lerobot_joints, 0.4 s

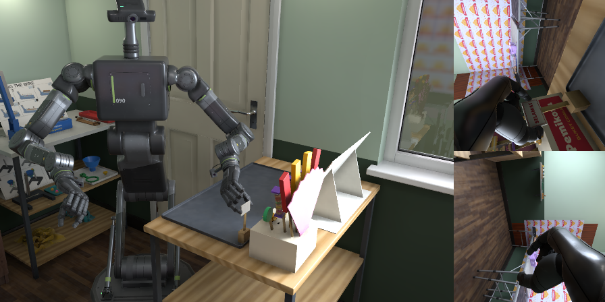R joints 38 31 -51 92 22 -36 -25, 601 -119 133, 72 -19 -67, 38 91 15, 22, tips 15 21 125, 15 73 126, 6 43 74, -10 40 66, -21 39 60. L joints 5 43 -7 106 15 -49 -28, 508 422 131, 45 61 -65, -80 59 -1, 33, tips 15 -13 125, 15 -77 125, 6 -44 67, -9 -40 60, -21 -40 54. Torso joints 381. Base. Camera 1742 286 789, -94 6 -35, 6 100 2
{"right_j1.pos": 38.3, "right_j2.pos": 31.2, "right_j3.pos": -50.8, "right_j4.pos": 91.8, "right_j5.pos": 21.8, "right_j6.pos": -35.7, "right_j7.pos": -25.1, "right_grip.pos": 23, "right_thumb_x.pos": 15.2, "right_thumb_y.pos": 21.0, "right_thumb_z.pos": 124.5, "right_index_x.pos": 15.1, "right_index_y.pos": 72.6, "right_index_z.pos": 125.7, "right_middle_x.pos": 6.4, "right_middle_y.pos": 43.4, "right_middle_z.pos": 73.8, "right_ring_x.pos": -9.7, "right_ring_y.pos": 40.5, "right_ring_z.pos": 66.2, "right_little_x.pos": -21.1, "right_little_y.pos": 39.3, "right_little_z.pos": 59.8, "left_j1.pos": 4.7, "left_j2.pos": 43.2, "left_j3.pos": -7.4, "left_j4.pos": 106.3, "left_j5.pos": 15.4, "left_j6.pos": -48.8, "left_j7.pos": -28.5, "left_grip.pos": 34, "left_thumb_x.pos": 15.5, "left_thumb_y.pos": -12.6, "left_thumb_z.pos": 124.5, "left_index_x.pos": 15.3, "left_index_y.pos": -77.4, "left_index_z.pos": 125.2, "left_middle_x.pos": 6.3, "left_middle_y.pos": -43.5, "left_middle_z.pos": 66.9, "left_ring_x.pos": -9.4, "left_ring_y.pos": -40.0, "left_ring_z.pos": 59.7, "left_little_x.pos": -21.2, "left_little_y.pos": -39.8, "left_little_z.pos": 53.8, "t1.pos": 381.2, "forward.pos": 0.0, "left.pos": 0.0, "turn_left.pos": 0.0}

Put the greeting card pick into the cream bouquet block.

{"right_j1.pos": 38.3, "right_j2.pos": 31.2, "right_j3.pos": -50.8, "right_j4.pos": 91.8, "right_j5.pos": 21.9, "right_j6.pos": -35.7, "right_j7.pos": -25.1, "right_grip.pos": 22, "right_thumb_x.pos": 15.4, "right_thumb_y.pos": 20.4, "right_thumb_z.pos": 124.5, "right_index_x.pos": 15.0, "right_index_y.pos": 72.4, "right_index_z.pos": 125.7, "right_middle_x.pos": 6.3, "right_middle_y.pos": 43.6, "right_middle_z.pos": 74.0, "right_ring_x.pos": -9.8, "right_ring_y.pos": 40.5, "right_ring_z.pos": 66.2, "right_little_x.pos": -20.9, "right_little_y.pos": 39.3, "right_little_z.pos": 60.0, "left_j1.pos": 6.3, "left_j2.pos": 45.1, "left_j3.pos": -6.8, "left_j4.pos": 109.0, "left_j5.pos": 17.7, "left_j6.pos": -52.5, "left_j7.pos": -28.3, "left_grip.pos": 19, "left_thumb_x.pos": 15.9, "left_thumb_y.pos": -18.7, "left_thumb_z.pos": 123.7, "left_index_x.pos": 15.9, "left_index_y.pos": -71.1, "left_index_z.pos": 124.4, "left_middle_x.pos": 6.3, "left_middle_y.pos": -44.5, "left_middle_z.pos": 65.1, "left_ring_x.pos": -10.4, "left_ring_y.pos": -41.5, "left_ring_z.pos": 58.2, "left_little_x.pos": -21.1, "left_little_y.pos": -40.9, "left_little_z.pos": 52.6, "t1.pos": 381.2, "forward.pos": 0.0, "left.pos": 0.0, "turn_left.pos": 0.0}
